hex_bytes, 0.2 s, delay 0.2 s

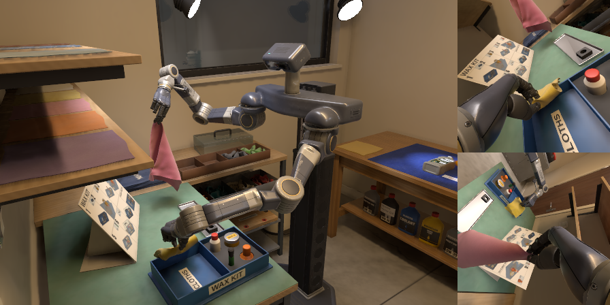R -325 358 1375, -46 87 -17, 35 0 -94, 0, tips 16 41 125, 24 51 126, 7 49 126, -10 43 56, -22 42 51. L -182 664 892, -10 98 15, 56 19 -81, 0, tips 17 -40 123, 24 -56 126, 5 -53 125, -10 -43 56, -22 -42 51. Base. Camera 1576, -1 35 94, 100 3 0

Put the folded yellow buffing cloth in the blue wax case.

800800800800800800FFF8008008008008008008008008008008008008008008008098E28368148157FCFFF800800800800800800800800800800800800800800800800800800
